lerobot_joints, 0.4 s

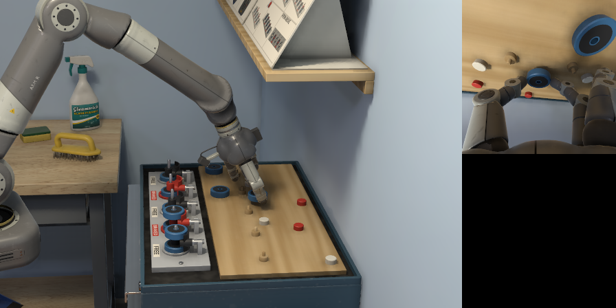R joints -6 26 -14 101 -3 35 -95, 710 -73 50, 40 -9 -91, 23 97 0, 44, tips 0 -36 176, 30 112 167, 0 32 178, -30 114 166. Torso joints 743. Base. Camera -168 -1582 799, 44 83 -35, 89 -46 2
{"j1.pos": -6.4, "j2.pos": 25.7, "j3.pos": -14.4, "j4.pos": 101.1, "j5.pos": -2.8, "j6.pos": 34.7, "j7.pos": -95.2, "grip.pos": 29, "thumb_x.pos": 0.0, "thumb_y.pos": -35.7, "thumb_z.pos": 175.6, "index_x.pos": 30.3, "index_y.pos": 112.1, "index_z.pos": 167.4, "middle_x.pos": 0.0, "middle_y.pos": 32.0, "middle_z.pos": 177.6, "ring_x.pos": -30.3, "ring_y.pos": 113.8, "ring_z.pos": 165.5, "t1.pos": 743.2, "forward.pos": 0.0, "left.pos": 0.0, "turn_left.pos": 0.0}

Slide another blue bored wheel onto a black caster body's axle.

{"j1.pos": -11.9, "j2.pos": 15.6, "j3.pos": -18.0, "j4.pos": 110.8, "j5.pos": -8.3, "j6.pos": 35.4, "j7.pos": -88.4, "grip.pos": 20, "thumb_x.pos": 0.0, "thumb_y.pos": -33.3, "thumb_z.pos": 175.1, "index_x.pos": 30.3, "index_y.pos": 112.5, "index_z.pos": 166.4, "middle_x.pos": 0.0, "middle_y.pos": 27.5, "middle_z.pos": 176.7, "ring_x.pos": -30.3, "ring_y.pos": 107.7, "ring_z.pos": 169.6, "t1.pos": 743.2, "forward.pos": 0.2, "left.pos": 0.0, "turn_left.pos": 0.0}
